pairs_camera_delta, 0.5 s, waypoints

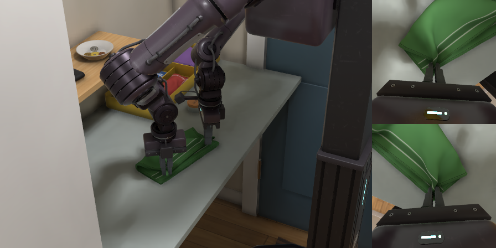R 65 45 1681, -2 83 55, -12 -55 83, 5. L -54 128 1565, 3 80 60, 99 -11 10, 5. Base. Camera 995, -3 -83 -55

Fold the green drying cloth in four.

R: position x=+1 y=+0 z=+1 rotation rx=-0.1 ry=-0.1 rz=+0.0 grip=+59 | L: position x=+0 y=+0 z=+0 rotation rx=-0.1 ry=-0.2 rz=+0.0 grip=+49 | base forward=+0 left=+0 turn_left=+0.0
